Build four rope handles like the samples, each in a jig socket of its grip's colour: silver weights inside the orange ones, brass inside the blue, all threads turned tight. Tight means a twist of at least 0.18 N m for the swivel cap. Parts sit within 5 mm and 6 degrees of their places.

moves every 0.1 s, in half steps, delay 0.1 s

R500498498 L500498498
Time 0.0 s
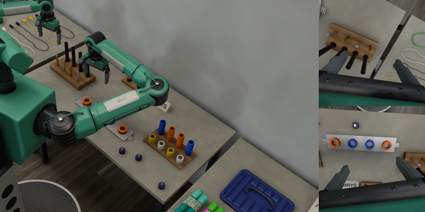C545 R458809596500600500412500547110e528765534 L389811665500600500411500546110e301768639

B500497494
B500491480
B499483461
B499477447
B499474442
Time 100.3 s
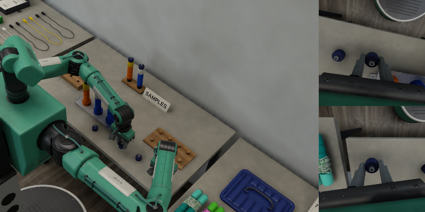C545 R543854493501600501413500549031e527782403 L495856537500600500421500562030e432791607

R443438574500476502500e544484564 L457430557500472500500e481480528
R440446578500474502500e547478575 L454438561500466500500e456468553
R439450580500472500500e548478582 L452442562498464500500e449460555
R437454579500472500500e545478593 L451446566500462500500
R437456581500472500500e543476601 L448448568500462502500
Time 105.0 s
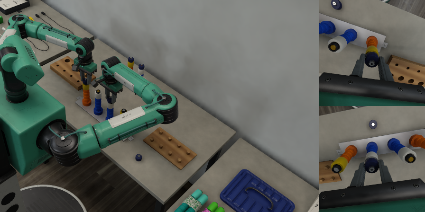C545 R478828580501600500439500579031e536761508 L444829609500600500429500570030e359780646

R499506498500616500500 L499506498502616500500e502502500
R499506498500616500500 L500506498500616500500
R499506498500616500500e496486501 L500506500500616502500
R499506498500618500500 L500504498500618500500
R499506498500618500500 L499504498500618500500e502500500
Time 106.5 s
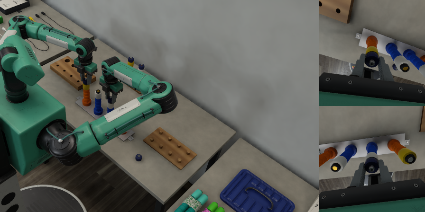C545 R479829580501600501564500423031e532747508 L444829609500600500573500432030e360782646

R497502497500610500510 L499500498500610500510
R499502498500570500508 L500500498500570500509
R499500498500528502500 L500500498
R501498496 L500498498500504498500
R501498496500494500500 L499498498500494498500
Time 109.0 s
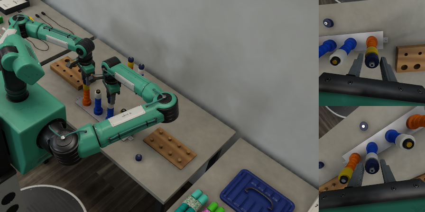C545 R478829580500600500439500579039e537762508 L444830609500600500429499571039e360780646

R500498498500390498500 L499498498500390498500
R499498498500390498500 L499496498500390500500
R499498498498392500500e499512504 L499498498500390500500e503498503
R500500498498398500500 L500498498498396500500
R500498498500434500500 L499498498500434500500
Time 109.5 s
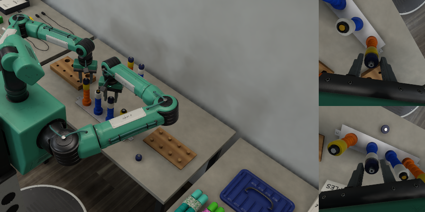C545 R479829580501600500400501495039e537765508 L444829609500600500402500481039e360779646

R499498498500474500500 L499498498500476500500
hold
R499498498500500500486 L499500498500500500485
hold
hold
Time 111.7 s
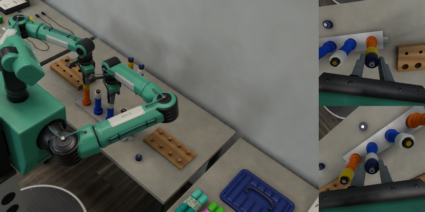C545 R478829580500600500477500597030e536760508 L444830609500600500465499594031e360780646

R500498498500612500500 L499498496500612500500e500504502
R501498496500612500500e496484501 L501498496500610500500
R499498496500612500500 L501498496500610500500
R499498496500612498500 L499498496500614500500
R499500498500610500500e493482502 L499498498500612500500
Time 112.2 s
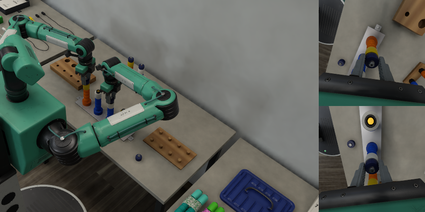C545 R479829580501600501570499571030e535756508 L444830609500600501560499580031e360781646

R499500498500612500500 L499498498500610502500e501498502
R499500498500614500500 L499498498500612502500
R499498498500612500500 L499498498500612502500
R499500498500610500500 L499498498500612502500
R499500496500612500500e491480504 L499498498500612500500e502500500
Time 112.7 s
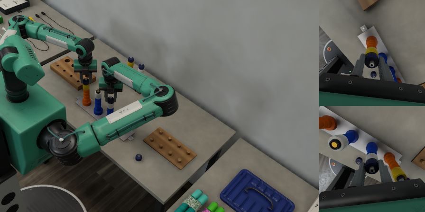C545 R479829580501600501598499480030e533751508 L444830609500600500600500493031e360782646

R499500496500612500500 L499498498500612500500
R499500498500612500500 L499498498502612500500
R499500498500612500500e488478505 L499498498502612500500
R499500498500612502500 L499498498501612502500
R497500497500610500500 L499498498500610500500e502498499
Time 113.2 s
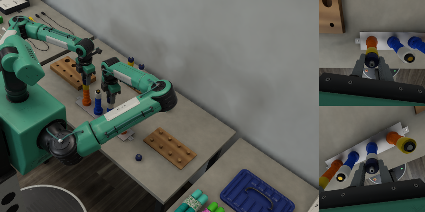C545 R479829580501600501535500407030e531745508 L444830609500600500548500412031e359782646

R497500497500612500500 L499498498500612500500
R499500498500604500510 L499498498500606500510
R499500498500566502509e491486504 L500498498500568500509
R499498498500526502500 L500498498500526500500
hold
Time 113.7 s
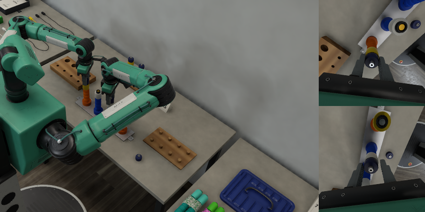C545 R478829580501600500467501406039e528740509 L444830609500600500479500402031e360782646

R500498498500500500500
R500498498
R500498498500492500500 L499498498500492500500
R499498498500456500500 L499500498500456500500
R499498498500414500500 L500500498500414500500e502498500
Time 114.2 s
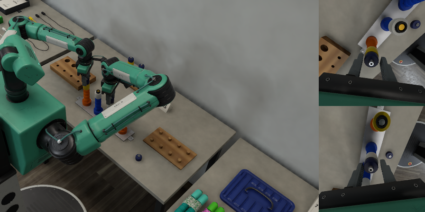C545 R478829580501600500478500402039e529741509 L444830609500600500492500400040e359782646

R500498498500392500500 L500498498500392500500
R500500498500388500500 L500496498500388500500
R500498498500388500500 L499498498500388500500
R499498498500388500500e510524500 L499500498500388500500e502496500
R500498498500388500500 L499498498500388500500
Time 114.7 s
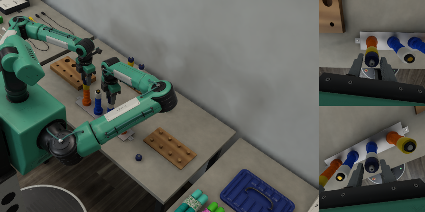C545 R478829580501600500569500428039e532748508 L444830609500600500578500438040e359782646

R500500498500388500500 L499498498500388500500
R500500498500388500500 L499498498500386500500
R499498498500388500500e509520498 L500498498500388500500e502498500
R499498498500388500500 L500498498500388500500
R499498498500388500500 L499498498500388500500
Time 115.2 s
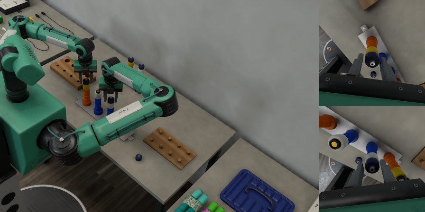C545 R478829580501600500598499520039e534753508 L444830609500600500594500533040e360781646

R500500498500388500500e506520499 L499498498500386500500e502498500
R500498498500388500500 L500498498500388500500
R499498498500388500500 L500498498500388500500
R499498498500388500500 L499498498500388500500
R500498498500388500500e504516501 L499498498500388500500e500496500
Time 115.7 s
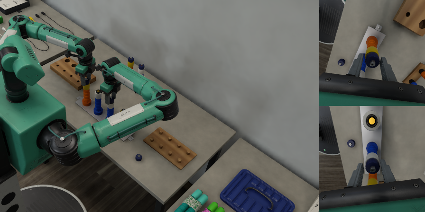C545 R478829580501600500535499594039e536759508 L444830609500600500522500598040e360781646

R500500498500388500500 L499498498500388498500
R499498498500388500500 L499498498500388498500
R499498498498388500500 L499500498498388500500e502500500
R500498498498386500500 L500498498498388500500
R500500498500388500500e502512500 L500498500500388500500
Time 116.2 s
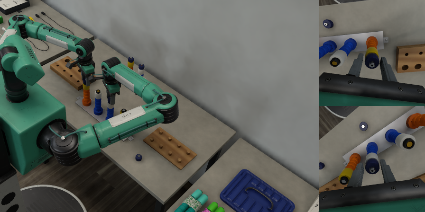C545 R478829580501600500440500580039e537762508 L444830609500600500430500571040e359780646

R500500498500388500500 L500498498500388500500
R499498498500388500500 L499498498500388500500e502498500
R499498498500388500500 L499498498500388498500
R499498498500396500500 L499498498500394498500
R500498498500432500500 L499500498500430500500
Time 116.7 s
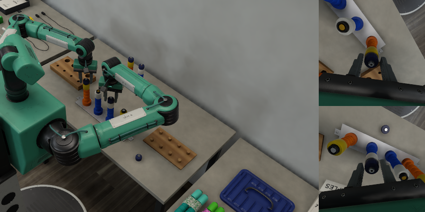C545 R478829580500600500400500494039e537766508 L444830609500600500402500480040e359780646

R500498498500472498500 L500498498
L500498498500496500500
R499498498500500500485 L499498498500500498485
L499498498
hold
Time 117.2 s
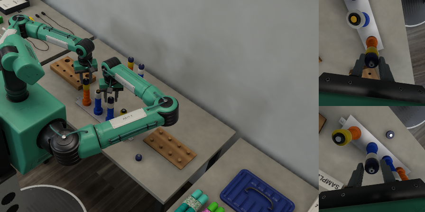C545 R479829580501600500402501481031e537766508 L444830609500600500405500468031e359780646

hold
L500498498500500500492
R498500500500500500492
hold
hold
hold
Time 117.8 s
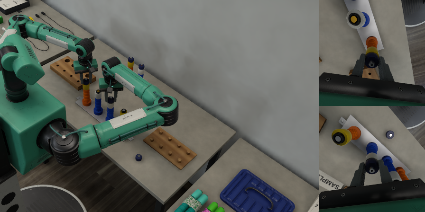C545 R478829580501600500402501481031e537766508 L444830609500600500405500468031e360780646

R499500498502546500500 L499498498500546500500e502496499
R499500498502590500500e499488498 L499498498500590500500
R499500498502610500500 L499498498500610500500
R500500498500612500500 L499498498500612500500
R500500498500612500500 L500498498500612500500e502504500
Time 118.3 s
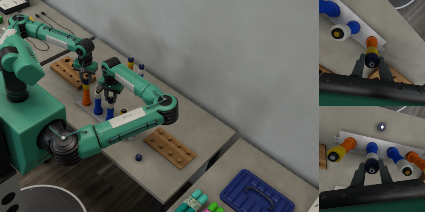C545 R478829580501600500413501549031e537764508 L444830609500600500407500538031e359781646

R500500498502614500500 L500498498500612500500
R499500498502614499500e495486503 L500498498500614500500
R500500498500614500500 L499498498500614500500
R500500498500612500500e495484503 L499498498500612500500e502498500
R499500498500612500500 L500498498500612500500
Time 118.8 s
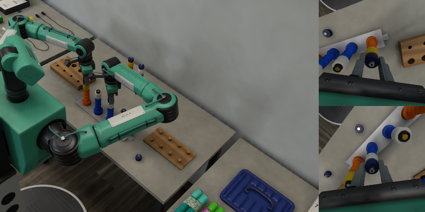C545 R479829580500600500496500600031e536760508 L444830609500600500482500598031e359781646

R499500498500612498500 L501498496500614500500
R499500498500612498500e496484501 L499498496500614500500
R499500496500612500500 L499498496500612500500
R499500496500612500500 L499498498500612500500e502500499
R499500496500612500500 L499498498500612500500
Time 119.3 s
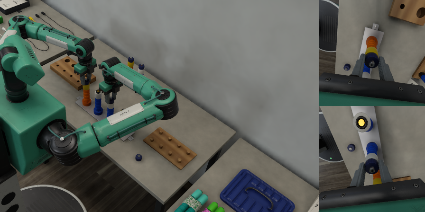C545 R478829580501600500582499557031e535756508 L444830609500600500574500568031e359781646

R499500498500614500500e493482504 L499498498500614500500
R499500498500614500500 L499498496500612500500
R499500498500612500500 L501498496500612502500
R499500496500612500500e491480504 L500498498500612502500e504498499
R499500496500612500500 L499498498500612500500
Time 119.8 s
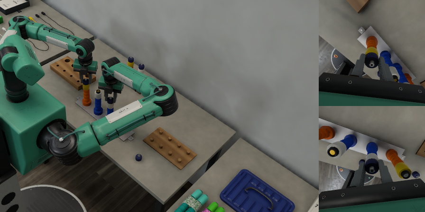C545 R479829580501600501592500461031e533751508 L444830609500600500596500474031e360782646

R499500496500612500500 L499498498500612500500
R499500498500612500500 L499498498500614500500
R499500498500612500500e486476507 L499498498500612500500e502500500
R499500498498614500500 L499498498500614500500
R497500497498614500500 L499498498500614500500
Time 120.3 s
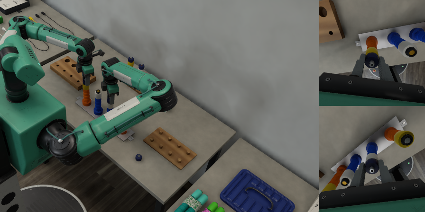C545 R479829580501600501516501401031e530744508 L444830609500600500529500404031e360782646

R499500498500604502510 L499498498500604500510
R499500496500568502508 L500498498500568500509
hold
hold
R500498498500492500500e497498505 L499498498500492500500
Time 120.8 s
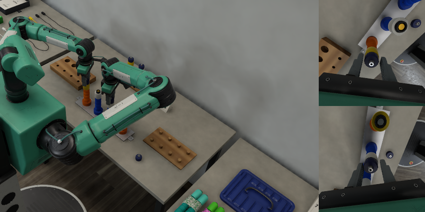C545 R479830580501600501466501406039e529742508 L444830609500600500479500402040e360783646

R499498498500456500500e497498503 L499498498500456500500e500494500
R499498498500416500500e510522500 L499498498500416500500
R499498498500396500500 L499498498500396500500
R502498499500392500500 L500498498500392500500
R502498499500390500500 L500498498500390500500
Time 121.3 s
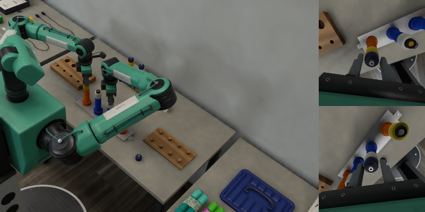C545 R479830580501600500533500406039e531746508 L444830609500600500546500411040e360782646

R500498498500390500500 L499498498500390500500e502496500
R499498498500390500500e505520503 L499498498500390500500
R499498498500390500500 L499498498500390500500
R498498500500392500500 L500498498500390500500
R500500498500390500500 L499500498500390500500
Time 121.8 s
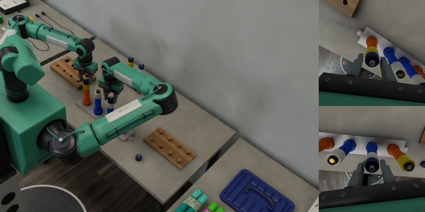C545 R478829580501600500597499476039e533752508 L444830609500600500599500489040e360781646

R500498498500390500500 L500498498500392500500
R499498498500390500500e506518499 L499498498500390500500e502498500
R499500498500392500500 L499498498500390500500
R500498498500392500500 L499498498500390500500
R500500498500390500500e507518498 L500498498500390500500e502498500
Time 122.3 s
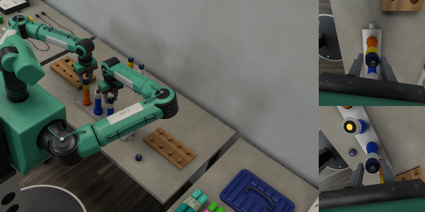C545 R478830580501600500574499567039e535757508 L444830609500600500564500576040e360782646

R500498498500390500500 L500500498500390500500
R499498498500390500500 L499498498500392500500
R499498498500390500500 L499498498500392500500
R499500498500390500500e501512502 L499498498500390500500e500496502
R500498498500392500500 L500498498500390500500
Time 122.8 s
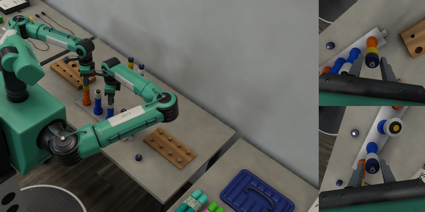C545 R479830580501600501485500599039e536761508 L444830609500600500472500596040e360781646

R499498498498390500500 L500498498500390498500
R500500498498392500500 L499498498500392498500
R500500500500390500500 L499498498500390500500e500498502
R500498498500398500500 L499498498498398500500
R499498498500434500500 L500498498500434500500
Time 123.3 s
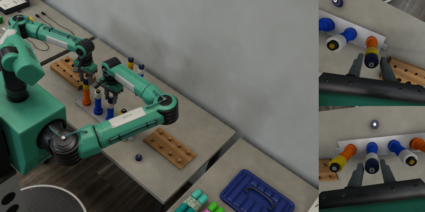C545 R479830580501600500410500544039e537764508 L444830609500600500405500531040e360780646

R499498498500476500500 L499498498500474500500
hold
R499498498500500500486 L500498498500500500485
hold
hold
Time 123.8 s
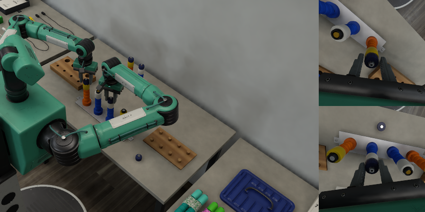C545 R478830580501600500406500533031e537765508 L444830609500600500402499520031e360781646

hold
R499498498500500500492
L499498498500500498492
hold
hold
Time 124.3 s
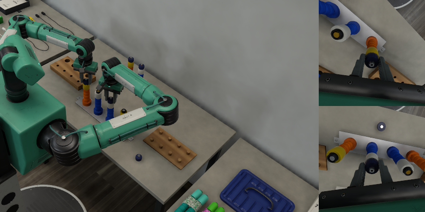C545 R478830580501600500406501533031e537765508 L444830609500600500402500520031e360781646

hold
hold
R500498498500546500500e498492501 L500498498500546500500
R500498498500590500500 L500498498500592500500
R499498498500610500500 L499498498500612500500e500500500
R499498498500614500500 L499498498500614500500
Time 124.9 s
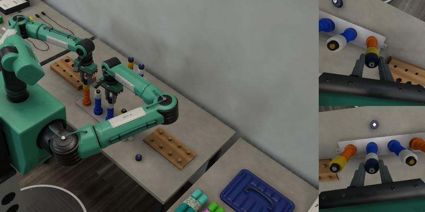C545 R478830580500600500434500575031e537763508 L444830609500600500425500566031e360781646

R499498498500614500500e498486500 L499498498500612500500
R499498498500614500500 L500498498500612500500
R499498498500612498500 L500498498500612500500
R499498496500612498500e496484501 L500498498500614500500e500500500
R501498496500614500500 L499498496500614500500
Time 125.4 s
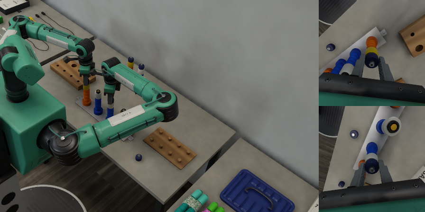C545 R478830580501600500529500596031e536759508 L444830609499600500516500599031e360781646

R501498496500614500500 L499498496500612500500
R499498498500614500500e495484503 L499498496500614500500
R499498498500612500500 L499498498500614500500
R499498498500612500500 L499498498500614500500e500498500
R499498498500614500500e493482502 L499498496500614500500
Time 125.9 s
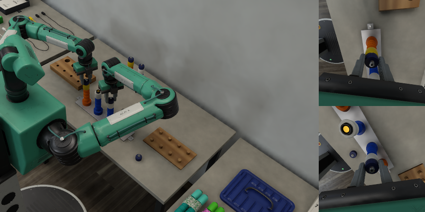C545 R479830580500600500597499526031e535755508 L444830609500600501592500538031e359781646

R499498496500614500500 L499498496500614500500
R499498498500614500500 L499498498500612502500
R499498498500614500500e491480504 L499498498500614502500
R499498498500614500500 L499498498500614502500
R499498496500614500500 L499498498500614500500e502498499
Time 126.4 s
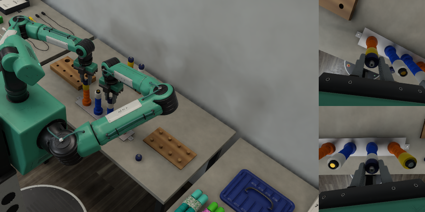C545 R479830580501600501572500431031e533749508 L444830609500600500581500441031e360782646

R497498497500608500500 L499498498500608500500
R499498498500584500500 L499498498500584500500
R499498498498556500500 L499498498500556500500
R500498498500530500500 L500498498500530500500
hold
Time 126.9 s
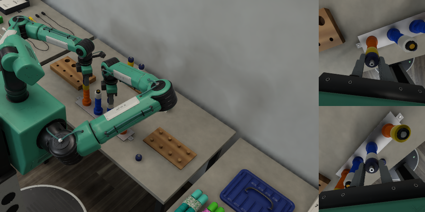C545 R478830580501600500516500401031e531746508 L444830609500600500530500405030e360782646

L500498498500504500504
hold
R499498498500500500504
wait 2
R499498498500528500500e493490502
R499500498500552500500
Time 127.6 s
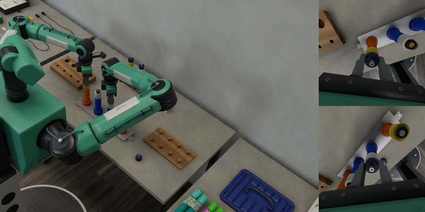C545 R478830580501600501509501400030e531745508 L444830609499600500529500404030e360782646

R499498498500542500500
R501498496
hold
hold
R500498498498504500515 L499498496500502498516
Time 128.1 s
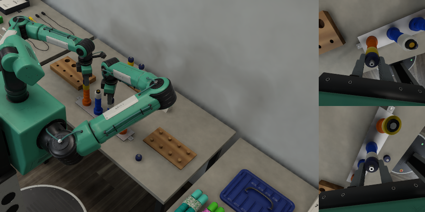C545 R478830580500600501492501400031e530743508 L444830609499600500529500404030e360782646

hold
R499498498500502500500
hold
hold
R500486498 L500488498
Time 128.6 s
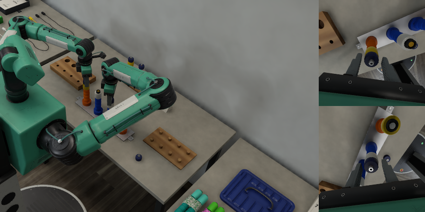C545 R478830580500600500490500400046e530743508 L444830609500600500528500404046e359782646

R500472498 L500476498
R499448498 L499454498
R499430494500498500500 L499438498500498500500
R505432489500492498500 L502432492500492500500e513462497
R514450477500484500500 L504438484500484500500
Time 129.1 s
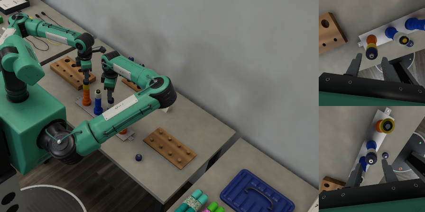C545 R479817579501600501492501400046e529738504 L444819609500600500530500405046e360776646

R529476458500470500500 L510456469500462500500
R543500441500456500500 L515480456500440502500
R550520430500440500500e540530430 L523506440500416500500
R553534427498432500500e541538426 L526526428500398500500
R551542426498428500500e537544425 L526540426498390500500
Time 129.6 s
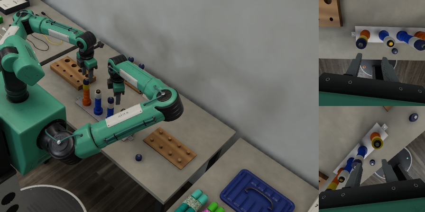C545 R489818565501600500535500406046e538743487 L449816597500600500578500438046e370772644

R549548428498428500500e533548426 L525548430498388500500
R546550431500428500500e529548425 L522552435498388500500
R545552433500428500500 L519556439500388500500
R545556433500428500500 L519560441500386498500
R544556437500428498500 L520564443499388498500e551528484
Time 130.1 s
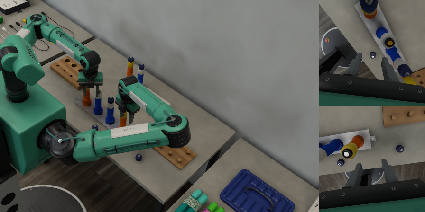C545 R502831547500600500584500446046e545755467 L455830580500600501594499533046e385776641

R542558438500428498500 L519566449498388500500
R540560438499426498500e505542429 L516570452498386500500
R541562440498428500500e500534434 L514572458498386500500
R538564446498430500500 L511574464500390498500
R533566450500436500500 L507572473500398500500
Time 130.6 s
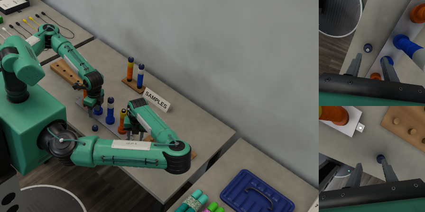C545 R514848532501600500600499508046e546766448 L460849568500600501523499597046e397787636

R527562459500444500500 L505564481499412498500
R515550473500460500500 L502550490499436498500
R507532487500474498500 L499532498500460500500
R501514494500488498500 L498514501500480500500
R499504498
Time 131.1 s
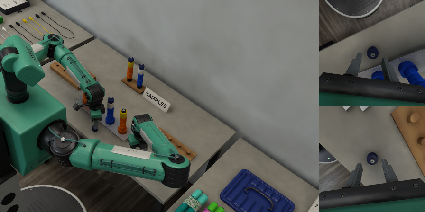C545 R518860525501600501592499539046e545772442 L461860566500600501472499596046e399796634

R496498499500500500500
hold
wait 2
R498498501 L496498501
R495496503 L494498501
hold
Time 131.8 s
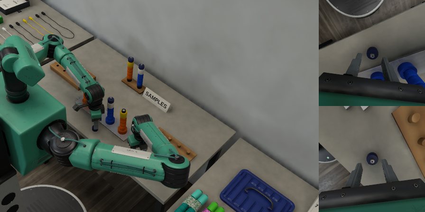C545 R518860525501600501592499539046e545772442 L460860566500600501472499596046e398796634

hold
L498498500
hold
R500506500 L498506500
R502520499 L500518502
R502532499e504508509 L500530502
R500536500502500500500e503510511 L500536502498500500500
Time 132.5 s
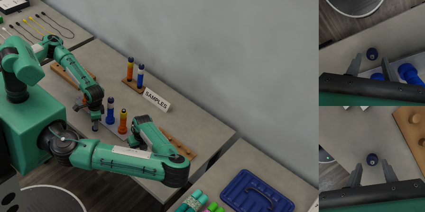C545 R519862525501600501592499539046e546773443 L461863566500600501472499596046e398798633

R498532500 L498532500
R496522499 L498522501500500500500
R498512500500500500479e501516504 L498510500500500500478
Re501510502 L498502500500500500500e502496500
hold
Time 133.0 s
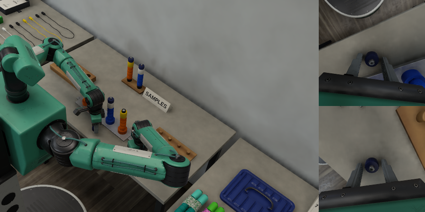C545 R519869526500600501592499539030e546776444 L461869566500600500472500596031e398801633

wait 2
R496498499500500500493 L498500500500500500492
R496498499500500500504
hold
R498494500 L496494499
R498488500 L496484499
